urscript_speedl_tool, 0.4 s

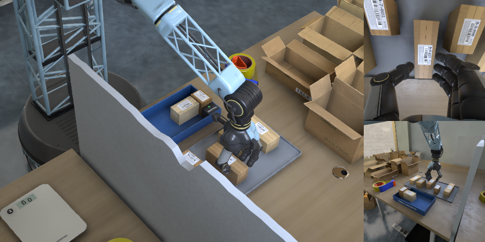R 217 1379 1143, 3 100 3, 73 -4 68, 49, tips 0 -38 175, 30 34 178, 0 34 178, -30 34 178. Base. Camera 1448, 3 72 69, 100 -4 0

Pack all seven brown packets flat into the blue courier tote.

speedl(in_tool([0.005, 0.001, -0.027, 0.00, 0.00, 0.03]), a=5)
rq_move(205)
set_thumb([0.000, 0.025, -0.004])
set_index([0.000, -0.012, -0.002])
set_middle([0.000, -0.011, -0.002])
set_ring([0.000, -0.011, -0.003])
set_base([0.000, 0.000, 0.000])
